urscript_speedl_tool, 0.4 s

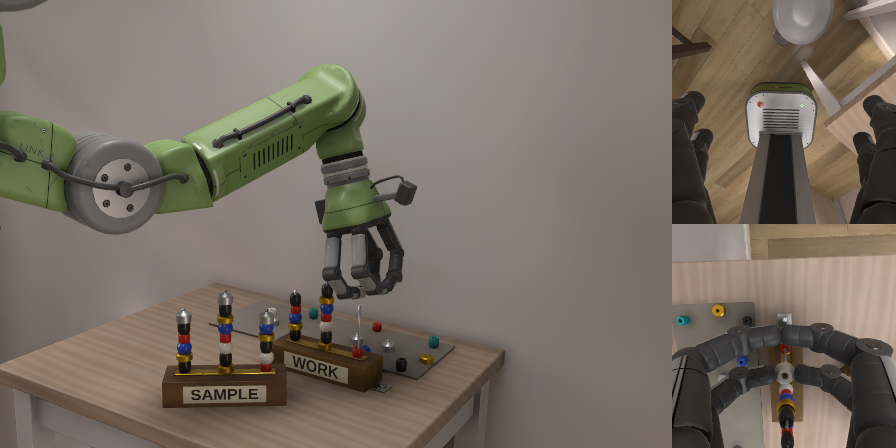R 57 311 911, 25 96 -15, -52 0 -85, 0, tips 18 -8 130, 18 5 130, -18 15 130, -18 -15 130. L -562 266 1033, 0 100 0, 98 0 18, 126, tips 18 74 147, 18 -74 147, -18 -74 147, -18 74 147. Base. Camera 1253, 1 23 97, 100 -3 0

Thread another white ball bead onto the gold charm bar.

speedl(in_tool([-0.004, 0.001, 0.021, 0.00, 0.00, -0.03]), a=5) # right
rq_move(255) # right
set_thumb([0.000, 0.000, 0.000]) # right
set_index([0.000, 0.000, 0.000]) # right
set_middle([0.000, 0.000, 0.000]) # right
set_ring([0.000, 0.000, 0.000]) # right
speedl(in_tool([0.000, 0.000, 0.000, 0.00, 0.00, 0.00]), a=5) # left
rq_move(0) # left
set_thumb([0.000, 0.000, 0.000]) # left
set_index([0.000, 0.000, 0.000]) # left
set_middle([0.000, 0.000, 0.000]) # left
set_ring([0.000, 0.000, 0.000]) # left
set_base([0.000, 0.000, 0.000])
